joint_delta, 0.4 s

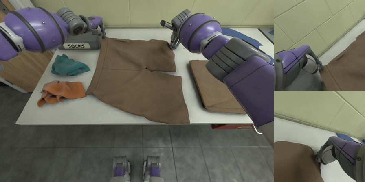R joints 98 15 -65 34 34 -58 61, 751 -221 817, 5 7 -100, 84 -54 0, 0, tips 16 40 125, 22 52 126, 6 51 126, -13 47 122. L joints 108 39 -92 69 53 -25 38, 741 190 892, 33 -9 -94, -91 24 -35, 0, tips 12 -48 122, 21 -43 123, 2 -51 127, -13 -47 122. Torso joints 391. Base. Head 0 60. Camera 165 0 1254, 50 0 -87, 0 -100 0

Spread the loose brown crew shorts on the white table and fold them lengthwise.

R522528471552523486494501t505543475i497473486m499488493r500501500 L502501500501502499498500t509468480i497518489m504516491r500499500
